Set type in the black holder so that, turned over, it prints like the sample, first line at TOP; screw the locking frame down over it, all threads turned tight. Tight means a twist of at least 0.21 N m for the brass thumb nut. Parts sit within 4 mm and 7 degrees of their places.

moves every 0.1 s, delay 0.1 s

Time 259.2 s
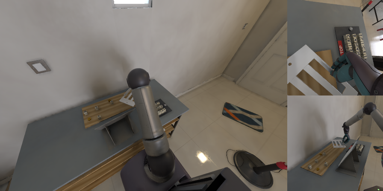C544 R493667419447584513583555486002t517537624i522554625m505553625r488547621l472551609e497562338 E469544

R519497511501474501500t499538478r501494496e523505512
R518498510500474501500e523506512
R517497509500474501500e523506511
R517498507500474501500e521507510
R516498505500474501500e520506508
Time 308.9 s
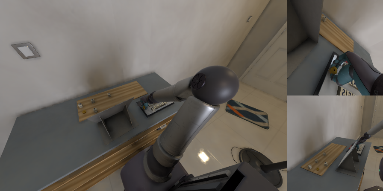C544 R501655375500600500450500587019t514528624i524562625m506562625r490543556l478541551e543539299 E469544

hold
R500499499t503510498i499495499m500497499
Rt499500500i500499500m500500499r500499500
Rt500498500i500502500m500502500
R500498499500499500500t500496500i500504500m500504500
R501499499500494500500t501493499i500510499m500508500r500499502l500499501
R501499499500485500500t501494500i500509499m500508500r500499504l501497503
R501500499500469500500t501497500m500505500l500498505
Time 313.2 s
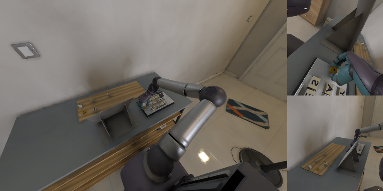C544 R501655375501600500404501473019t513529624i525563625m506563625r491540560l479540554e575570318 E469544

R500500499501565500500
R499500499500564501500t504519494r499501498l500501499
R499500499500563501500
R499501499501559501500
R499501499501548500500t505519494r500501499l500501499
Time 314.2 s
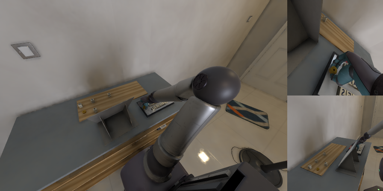C544 R501655375500600500450500586019t514528624i524562625m506562625r490542556l478542551e544539299 E469544

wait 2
Rt502510498i499495499m500496499
R499499499t500499500i500499500m500499500
Rt500498500i500502500m500502500
R499499499500499500500t500496500i500504500m500504500
R500499498500493500500t500493500i500509500m500509500r500499502l500499501
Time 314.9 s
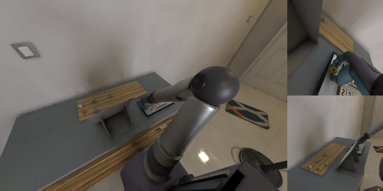C544 R501655375500600500450500587024t514525624i524564625m506564625r490543556l478542551e544539299 E469544

R500499498500485500500t501494500m500509500r500497503l501497503
R501499499500469500500t500497500m500506500r500498506l500498505
R501499500500455500500t500501500i499502500m500502500r500499504
R502499501500444500500t500501500l500500502
R503499501500438501500r500500502l501500502
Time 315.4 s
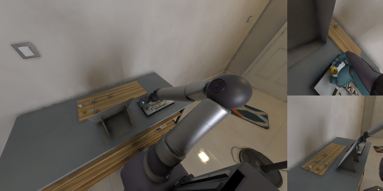C544 R501655375501600500417501555037t515521624i524572626m506572625r490541561l478539556e565551303 E469544

R502499500500436501500
R502500500500435501500r500500502
R501500500500435500500r500500502l500500502
R500500500500435500500r500500502
R499500500499435500500r500500502l500500502
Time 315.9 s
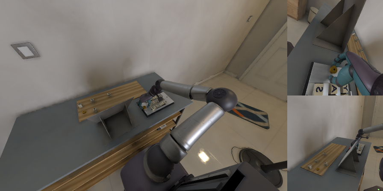C544 R502655375500600501406500466037t515521624i523573626m506572625r490540564l479539558e577575321 E469544

R499500499499436499500r500500502
R499500499499437499500
R499499499500440499500
R499499500500452499500
R498499500500466499500e479508520
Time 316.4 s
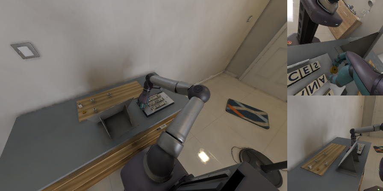C544 R502655375499600500466500406037t515521624i523573626m506572625r490540566l479539560e566584339 E469544

R499499499499481499500
hold
hold
hold
hold
Rt500505500i500494500m500495500
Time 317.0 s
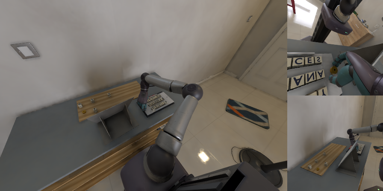C544 R502655375500600499482499402037t515521624i523573626m506572625r490540566l479539560e563585342 E469544

R499500498
R499501498i500494500m500495500
Rt500504500i500494500m500495500
R500501499501501500500i500494500m500495500
Rt500504500i500494500m500495500
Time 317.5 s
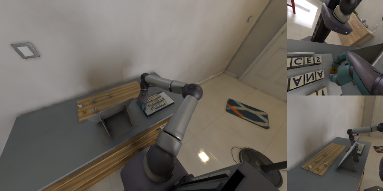C544 R502655375500600500482500402024t515526624i524565626m506565625r490540566l479539560e563585342 E469544

R501501499500502500500t500501500i500498499m500499500
R501501500500504500500t501508498i499495498m500497498r500500499l500500499
R501501500500509500500t501516496i499492497m499493497r500500497l501500497
R500501499501516500500t502520494i498489497m499491496
R500501499501531500500r500500497
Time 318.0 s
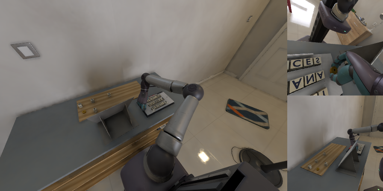C544 R502655375500600500473500404020t514529624i524563625m506564625r490540564l479539557e564585341 E469544

R500501499500545500500t504519494i498488496m500490496r500500497l501500497
R500501499500556500500e531486464
R499501499500562501500r500500497
R500501500501564501500i498489497r500500497l500500498
R500501500501565501500
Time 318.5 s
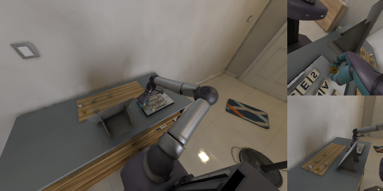C544 R501655375501600500415500448019t514528624i524562625m506563625r491540560l480539554e574578327 E469544

R500501500500565500500r499501497l500501498
R500501500500565500500
R500501500500565500500
R500501500501565501500t504520494r500501499l500501499
R500501500501563500500
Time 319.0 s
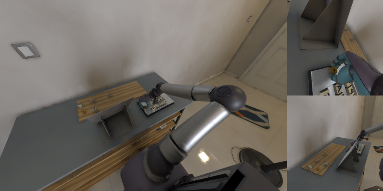C544 R501655375501600499407501537020t514528624i525563626m506563625r490541557l479540552e571558307 E469544

R500501501501560500500
R501501502501549500500t507520494i496488496r500501499l500501499
R503501503502536500500
R505500504502521500500
hold
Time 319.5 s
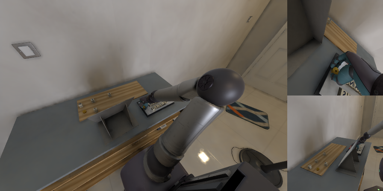C544 R500655374500600499446501584017t513530624i526558625m506565625r490542556l478542551e546540300 E469544

hold
Rt504517495i497493497r500501500
hold
hold
Rt502509498i498497499m500494499
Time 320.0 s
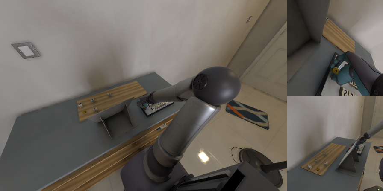C544 R500655374500600499449501586017t513530624i526558625m506565625r490543556l478542551e545539299 E469544

R506499505t499500500i499500500m500499500r500499500
Rt500498500i500502500m500502500
R506499505501501499500t500496500i500505500m500504500
R506499504501495499500t500492500i501513500m500508500r500499502l500499501
R506499504501486500500t501490500i498516500m500509500l501498505
R505499503501470500500t501494501i496514500r500499506l500499504
R504499502501456500500t501499500i495508499l501498504
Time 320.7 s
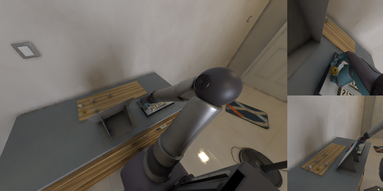C544 R501655374500600499441501581038t514521624i528573625m506574624r490541558l479540553e553543300 E469544

R503498502501444500500i495504499m500501501l500499504
R503499501501438501500t501501500i496499500m500497501r500499505l501499505
R502499501500436501500t501507499i499498500m500498500r500500503l500500503
R502500501500436501500t501500500i501497501m500497500r500500503l500500502
R501500500500435500500i502497501m500498500
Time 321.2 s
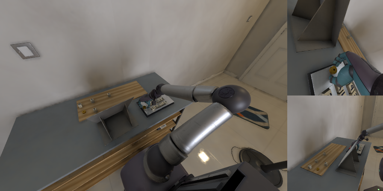C544 R501655375500600500401500512036t515524624i522576625m506574625r491540565l479539559e577568313 E469544

R501500500500435500500t500497501i501497501
R500500500499435500500t500505500i500499500m500498500l500500499
R500499500499435500500t501513498i499496499m500494498r500500497l501500497
R499499500499436500500t500499500i500499500m500501500r499500500l501500500
R499499499500440499500m500502500l500500501
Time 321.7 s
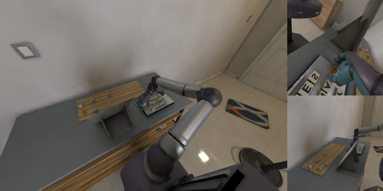C544 R502655375500600500431500427026t516529623i523572625m506569624r491540565l479539558e571583334 E469544

R499499499500452499500t499491501m500503501r500500502
R499499499500465499500
Rt500499500
R500500499500491499500
Re499504503
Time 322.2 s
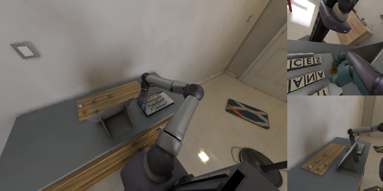C544 R502655375500600500481500402037t515521624i524573626m506572625r490540566l478539560e563585341 E469544

R500499499500499500500
hold
hold
hold
R499500499t500505500i500494500m500495500
R499501498
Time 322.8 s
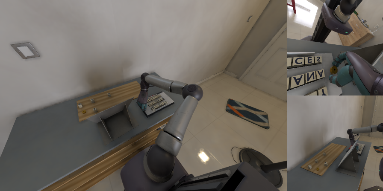C544 R502655375500600500483500402036t515521624i524572626m506572625r490540566l478539560e563586342 E469544

Ri500494500m500495500
R500501498t500504500i500494500m500495500
R500501499500501500500i500494500m500495500
R500502499500502500500t500503500i500493499m500495500
R500502500500503500500t500499500i500493499m500500499
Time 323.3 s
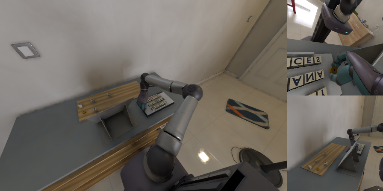C544 R502655375500600500482500402023t515527624i524564626m506565626r490540566l478539560e563586342 E469544

R500502500501504500500t499500500i499497499m500499499
R500501500500509500500t500508498i499496499m500495498r500500499l501500499
R500501500500516500500t501515496i498493497m499491497r500500497l501500497
R500501500500531500500t503521494i498490497m499489496
R500501499501545500500t503519494i498490497m499489496r500500497l501500497
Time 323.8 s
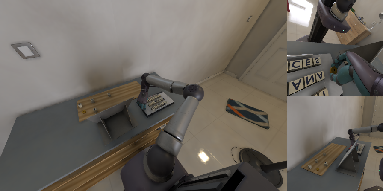C544 R501655375500600499470499405020t514529624i524562625m506565625r490540564l479539558e566585340 E469544

R500501499501556500500r500500497l501500497
R499501500501562500500i498490497e532481457
R499501500500564500500r500500497l500500498
R499501500500565501500r500500497l500500498
R499501501501565501500
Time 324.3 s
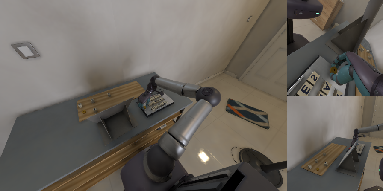C544 R501655375501600499410501456019t515529624i524561625m506564625r491540560l479539554e577576323 E469544

R500501501501565501500r499501497l500501498
R500501501501565500500
R500501501501564500500
R500501501501563500500
R500501501501560500500m500491497r500501499l500501499
